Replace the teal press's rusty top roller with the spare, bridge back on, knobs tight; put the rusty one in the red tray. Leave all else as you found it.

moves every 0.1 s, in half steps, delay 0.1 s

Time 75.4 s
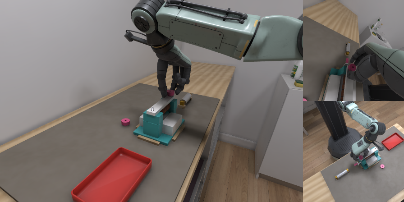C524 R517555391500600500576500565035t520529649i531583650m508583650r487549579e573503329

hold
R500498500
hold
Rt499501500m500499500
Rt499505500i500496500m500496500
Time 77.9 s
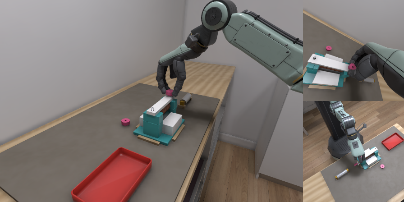C524 R517554391501600501421500561021t520536649i530576650m508576649r486552568e605528325

R498500501498430501500
R498502501498430501500
R498500501496428502500
R498500501496426502500t499513496
R498500501498424501500
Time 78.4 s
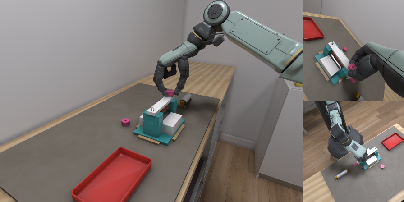C524 R517554391500600501400500496021t520536649i530576650m508576649r486552568e603522337

R498500501497422499500
R497500499497422499500
R498500501497428499500
R498500501497434499500
R497500499497440499500
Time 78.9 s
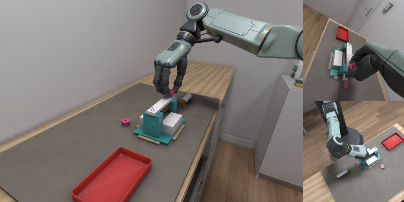C524 R517554391500600501427500432021t520536648i530576650m508576649r486552568e593505352

R497500499497446499500
R499500498500454500500
R499500498500460500500
R499500498499470498500
R499500498499478498500
